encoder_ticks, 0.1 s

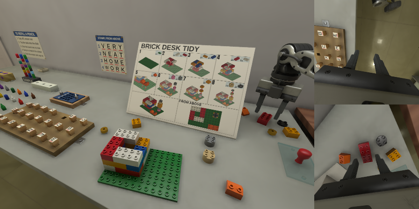R joints 96 40 -89 42 -91 97 49, 576 -410 44, 0 0 -100, -74 -67 0, 50. L joints 128 81 -103 112 -75 110 -86, 340 380 122, 0 0 -100, -87 50 0, 44. Torso joints 218. Base. Head 0 30. Camera 130 0 336, 87 0 -50, 0 -100 0
3144,2504,1037,2524,1017,3150,2611,50,3501,2966,873,3327,1198,3298,1067,44,218,0,0,2048,2048,2389

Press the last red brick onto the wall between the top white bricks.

3122,2514,1037,2543,1017,3129,2620,50,3501,2966,873,3327,1198,3298,1066,44,218,0,0,2048,2047,2389
